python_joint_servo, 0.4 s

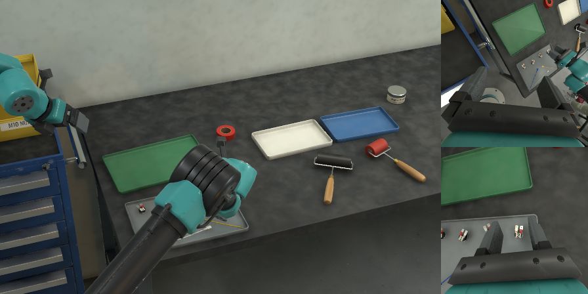R joints -5 58 92 -103 -23 -133, 782 6 60, 35 68 -65, 89 -46 0, 49. L joints 4 6 123 138 -16 50, 511 256 281, 61 -4 -79, 31 -91 29, 94. Camera -371 -920 1291, 63 49 -60, 62 -78 1
right.servo_j([-0.082, 1.019, 1.600, -1.792, -0.407, -2.327])
right.gripper.move(0.049)
left.servo_j([0.073, 0.099, 2.141, 2.409, -0.287, 0.872])
left.gripper.move(0.094)

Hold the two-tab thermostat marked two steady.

right.servo_j([-0.073, 1.051, 1.595, -1.738, -0.406, -2.395])
right.gripper.move(0.034)
